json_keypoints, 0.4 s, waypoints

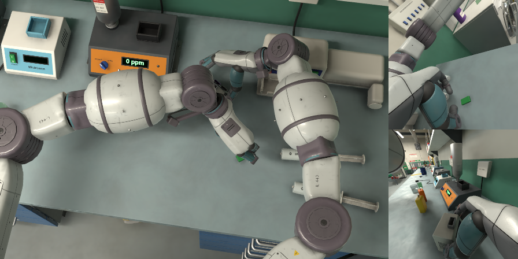R 852 -227 56, -47 34 -81, 59 81 0, 70, tips 22 13 153, 30 103 155, 6 104 154. L 699 -321 77, 22 -21 -95, 65 76 -2, 18, tips 24 -31 133, 26 -85 136, 9 -54 93. Camera 267 -279 1312, 34 7 -94, 15 -99 -2
{"right": {"points": [909.0, -267.8, 153.8, 826.0, -263.3, 56.2, 878.7, -190.3, 56.3], "thumb": [21.7, 12.8, 153.1], "index": [30.0, 102.9, 154.7], "middle": [5.9, 103.6, 154.3]}, "left": {"points": [673.4, -295.5, 191.5, 711.7, -306.0, 76.6, 686.9, -335.1, 77.4], "thumb": [24.1, -31.2, 133.5], "index": [25.7, -85.4, 135.5], "middle": [8.8, -54.3, 92.8]}}

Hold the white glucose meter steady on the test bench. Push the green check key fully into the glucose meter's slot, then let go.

{"right": {"points": [909.1, -267.9, 153.7, 830.5, -257.6, 56.0, 874.6, -196.5, 56.1], "thumb": [21.6, 27.5, 152.1], "index": [29.8, 93.3, 154.4], "middle": [5.9, 98.1, 153.5]}, "left": {"points": [665.4, -316.4, 136.3, 703.0, -327.1, 21.2, 671.8, -350.1, 19.6], "thumb": [24.1, -30.9, 133.1], "index": [25.7, -85.6, 135.5], "middle": [8.8, -54.3, 93.0]}}
